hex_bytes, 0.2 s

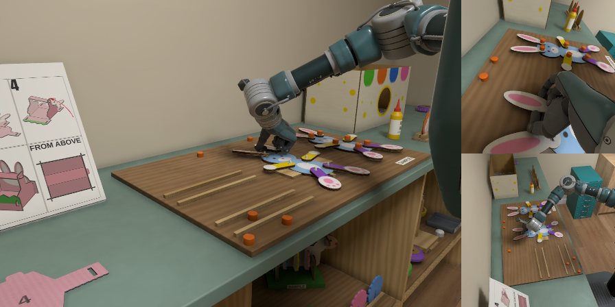R 115 294 977, -20 90 38, 87 -1 49, 17, tips 17 24 107, 18 67 109, 6 45 65, -10 42 58, -21 41 53. Base. Camera 312, 0 30 95, 100 -1 0

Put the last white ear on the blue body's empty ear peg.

7FA7FE7F0800800800C537FE7DA800801811802800800800800800800800800800800800800
